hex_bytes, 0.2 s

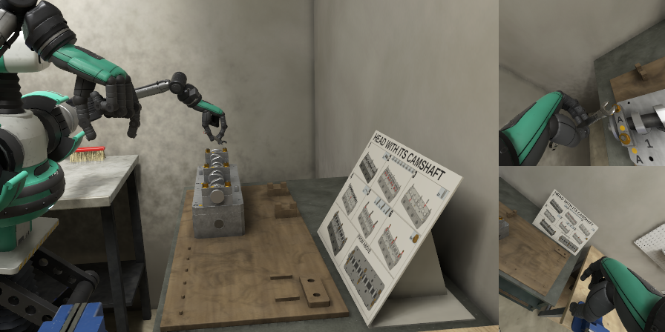R -222 125 722, 0 100 0, 100 0 7, 30, tips 15 16 125, 15 78 126, 6 44 74, -10 40 66, -22 39 59. L -130 309 1567, 2 100 6, -91 4 -41, 8, tips 14 -35 124, 22 -58 124, 5 -58 124, -10 -43 56, -22 -42 51. Base. Camera 1341, -1 26 97, 100 5 0

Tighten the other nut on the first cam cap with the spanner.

800800800800800800AEF80080080080080080080080080080080080080080080077A7FC8737D37AB7F2FF5800800800800800800800800800800800800800800800800800800
